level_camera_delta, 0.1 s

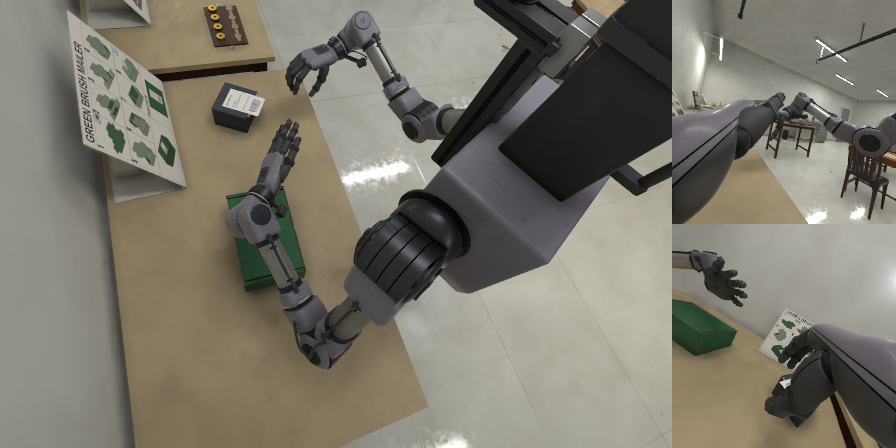R 30 768 763, -34 86 -39, -78 -49 -40, 53, tips 16 13 125, 24 81 126, 5 81 125, -14 81 122, -35 81 109. L 41 735 485, 76 42 50, 25 52 -82, 28, tips 55 -104 75, 30 -141 100, 5 -153 102, -20 -145 97, -44 -120 88. Base. Camera 1718, 15 91 40, 99 -17 0

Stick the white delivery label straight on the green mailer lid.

R488515498501515512486t499508500i499492500m500491500r501491500l502492500 L500500500500500500501i500497496m500500500r500500500l500498497 B500500500
